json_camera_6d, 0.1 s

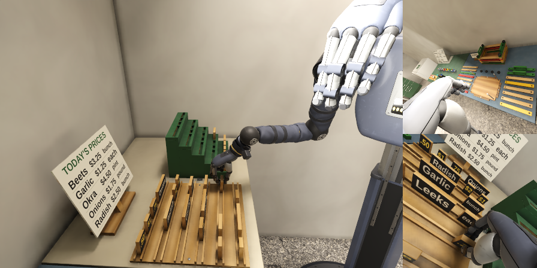R 80 189 1000, 3 91 41, -100 -1 8, 9, tips 15 33 125, 24 57 126, 6 57 126, -10 40 66, -22 39 59. L 205 -67 366, 3 91 41, 72 -31 62, 96, tips 15 12 123, 21 -106 124, 4 -106 125, -13 -107 122, -28 -104 102. Base. Camera 633, -3 -91 -41
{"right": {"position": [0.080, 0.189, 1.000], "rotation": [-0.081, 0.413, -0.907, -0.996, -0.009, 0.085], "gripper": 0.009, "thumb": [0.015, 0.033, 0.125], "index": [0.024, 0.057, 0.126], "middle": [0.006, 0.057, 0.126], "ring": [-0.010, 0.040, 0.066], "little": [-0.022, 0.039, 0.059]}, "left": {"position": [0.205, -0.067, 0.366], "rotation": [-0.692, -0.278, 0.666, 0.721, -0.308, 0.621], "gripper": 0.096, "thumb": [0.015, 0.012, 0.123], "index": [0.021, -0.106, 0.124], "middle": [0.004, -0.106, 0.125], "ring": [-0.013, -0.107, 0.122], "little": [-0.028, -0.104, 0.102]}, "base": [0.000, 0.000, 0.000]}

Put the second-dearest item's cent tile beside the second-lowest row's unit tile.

{"right": {"position": [0.081, 0.190, 1.000], "rotation": [-0.081, 0.413, -0.907, -0.996, -0.008, 0.085], "gripper": 0.000, "thumb": [0.016, 0.043, 0.122], "index": [0.023, 0.052, 0.124], "middle": [0.006, 0.054, 0.124], "ring": [-0.010, 0.041, 0.064], "little": [-0.021, 0.040, 0.058]}, "left": {"position": [0.205, -0.067, 0.366], "rotation": [-0.692, -0.278, 0.666, 0.721, -0.308, 0.621], "gripper": 0.096, "thumb": [0.015, 0.012, 0.123], "index": [0.021, -0.106, 0.124], "middle": [0.004, -0.106, 0.125], "ring": [-0.013, -0.107, 0.122], "little": [-0.028, -0.104, 0.102]}, "base": [0.000, 0.000, 0.000]}
